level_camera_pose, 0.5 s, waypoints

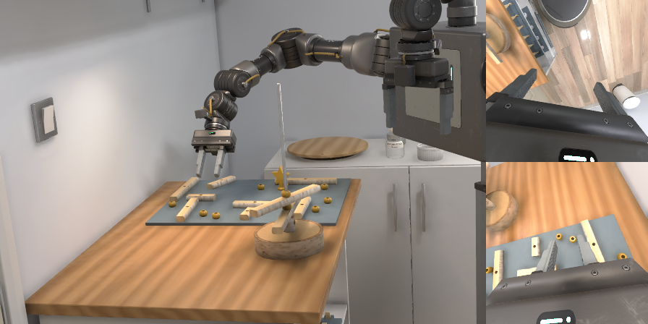R -133 493 1903, -20 70 -68, -96 0 28, 39. L 299 289 1345, 0 100 0, 65 1 -76, 110. Base. Camera 611, -2 24 97, 100 8 0
R467623726480570432404500528039 L575572586500600500565501424110 B500500500

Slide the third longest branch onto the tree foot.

R449634772483571431403500524039
